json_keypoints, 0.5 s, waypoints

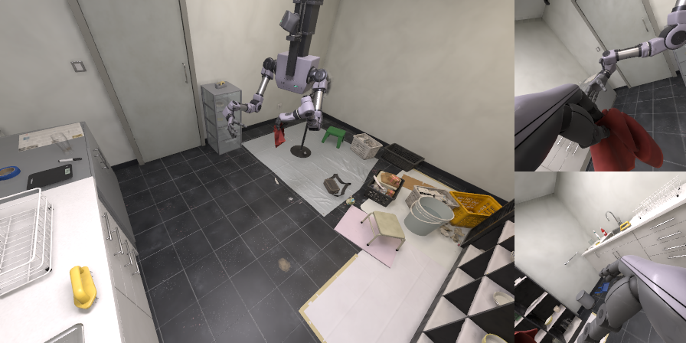R 638 -55 1055, -6 97 -25, 100 6 0, 96, tips 15 -12 123, 26 105 124, 5 106 125, -16 106 122, -40 102 103. L 515 180 1109, 9 -27 -96, -34 90 -29, 1, tips 16 -38 125, 21 -54 127, 5 -52 126, -11 -47 122, -28 -49 110. Base. Camera 1596 711 1747, -64 -40 -66, -58 82 6
{"right": {"points": [645.6, -171.3, 1085.5, 580.3, -59.0, 1055.5, 696.1, -51.7, 1055.1], "thumb": [15.0, -12.1, 123.1], "index": [25.9, 105.4, 124.4], "middle": [5.0, 106.3, 125.3], "ring": [-16.1, 106.2, 121.7], "little": [-39.7, 102.0, 103.2]}, "left": {"points": [504.5, 212.9, 1224.1, 511.8, 189.1, 1106.3, 518.7, 170.7, 1112.2], "thumb": [16.3, -37.6, 124.6], "index": [21.0, -54.5, 126.8], "middle": [5.0, -51.7, 126.1], "ring": [-10.8, -47.2, 122.1], "little": [-28.4, -48.6, 109.5]}, "base": [0.0, 0.0, 0.000]}

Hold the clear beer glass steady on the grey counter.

{"right": {"points": [646.0, -171.6, 1085.9, 580.7, -59.3, 1055.9, 696.5, -52.1, 1055.5]}, "left": {"points": [504.8, 212.7, 1224.4, 512.2, 188.6, 1106.6, 518.9, 170.7, 1112.4], "thumb": [20.9, -75.8, 103.7], "index": [18.9, -29.1, 114.8], "middle": [5.0, -40.6, 119.8], "ring": [-10.3, -47.1, 122.0], "little": [-28.6, -48.8, 109.5]}, "base": [86.9, -115.8, -0.042]}
